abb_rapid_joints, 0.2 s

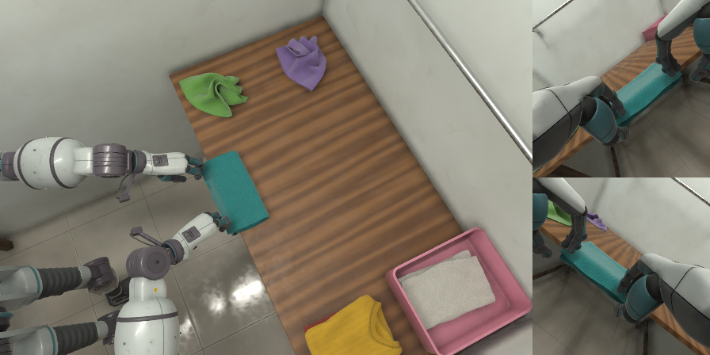R joints 32 35 -64 121 -15 -68 64, 510 2 36, 26 5 -96, 94 19 26, 26, tips 21 35 153, 30 81 154, 6 81 155. L joints -2 28 -14 125 6 -49 20, 509 188 37, 26 -5 -96, -95 19 -27, 26, tips 22 -35 153, 30 -82 154, 6 -81 154. Torso joints 535. Base. Camera 562 -269 1148, 14 30 -94, 90 -43 0
T_ROB_R: MoveAbsJ [31.8,34.8,-64.3,120.8,-15.1,-68.1,64.3], vmax, fine, tool0;
T_ROB_R: g_MoveTo 26.1;
T_ROB_R: Set_thumb [21.4,34.6,153.1];
T_ROB_R: Set_index [29.7,81.2,154.4];
T_ROB_R: Set_middle [5.9,81.1,154.6];
T_ROB_L: MoveAbsJ [-2.0,27.5,-13.7,124.6,5.9,-49.4,19.8], vmax, fine, tool0;
T_ROB_L: g_MoveTo 26.5;
T_ROB_L: Set_thumb [21.5,-34.6,152.8];
T_ROB_L: Set_index [30.2,-81.7,154.0];
T_ROB_L: Set_middle [5.6,-81.4,154.2];
Set_torso [535.0];
Set_base [0.0,0.0,0.0];

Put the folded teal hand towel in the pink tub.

T_ROB_R: MoveAbsJ [31.6,34.8,-64.3,121.5,-14.1,-69.4,63.8], vmax, fine, tool0;
T_ROB_R: g_MoveTo 26.4;
T_ROB_R: Set_thumb [21.4,34.6,153.8];
T_ROB_R: Set_index [29.6,81.6,154.6];
T_ROB_R: Set_middle [5.8,81.7,153.9];
T_ROB_L: MoveAbsJ [-2.1,27.9,-13.8,125.3,6.5,-51.4,19.8], vmax, fine, tool0;
T_ROB_L: Set_thumb [21.5,-34.8,152.8];
T_ROB_L: Set_index [30.0,-82.3,154.3];
T_ROB_L: Set_middle [6.3,-81.6,154.0];
Set_base [-0.1,0.0,0.0];
